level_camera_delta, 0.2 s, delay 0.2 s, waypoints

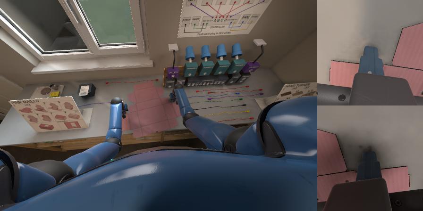R 145 872 537, -4 99 13, 96 0 27, 0. L -308 872 408, -4 99 12, 96 0 27, 0. Base. Camera 886, 0 88 48, 100 0 0

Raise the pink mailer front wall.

R507500473499500500501 L501500496500505500501 B500500500
